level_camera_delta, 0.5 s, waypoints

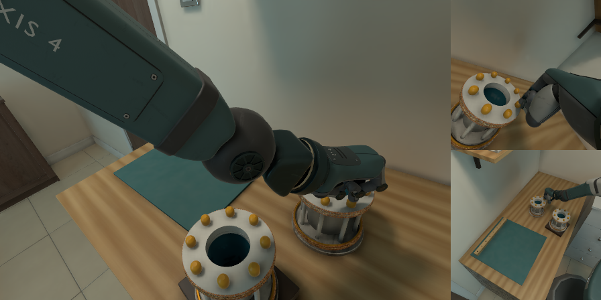R 162 284 248, 31 94 14, 94 -32 13, 0, tips 21 44 80, 17 48 125, 6 44 74. Base. Camera 425, -7 57 82, 99 13 0

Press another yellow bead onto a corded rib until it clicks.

R503492502501499495500t500500500i500498499m500500501 B500500500
